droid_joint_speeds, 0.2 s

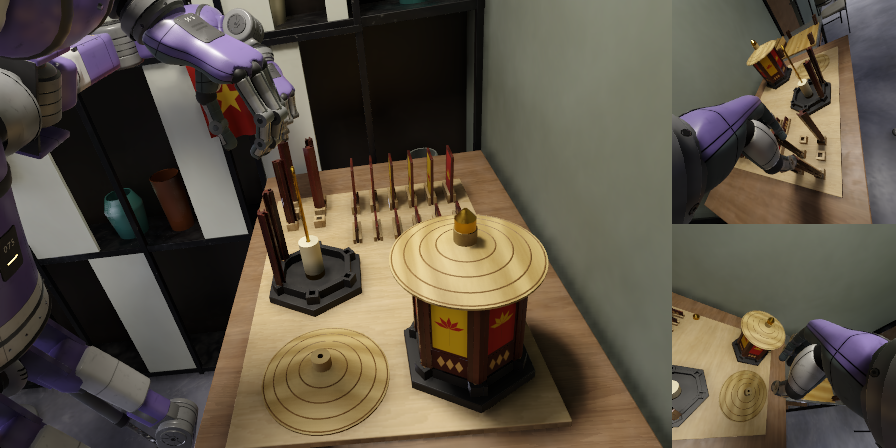R joints 143 32 -91 115 -97 100 -81, 461 -70 375, -1 0 -100, 94 -34 0, 34, tips 15 22 124, 21 72 125, 4 71 125, -12 72 122. L joints 87 91 -65 102 119 -64 -52, 413 380 207, 0 -1 -100, -55 84 -1, 18, tips 15 -24 124, 15 -70 126, 6 -43 74, -10 -40 66. Torso joints 458. Base. Camera 588 -561 564, -8 84 -54, 99 0 -15

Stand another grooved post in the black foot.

[0.00, 0.00, 0.00, 0.00, 0.00, 0.00, 0.00, 0.64, 0.000, 0.000, 0.000, 0.000, 0.000, 0.000, 0.000, 0.000, 0.000, 0.000, 0.000, 0.000, -0.06, -0.11, -0.02, -0.33, 0.13, -0.15, -0.48, 0.82, 0.000, 0.000, 0.000, 0.000, 0.000, 0.000, 0.000, 0.000, 0.000, 0.000, 0.000, 0.000, 0.000, 0.000, 0.000, 0.00]
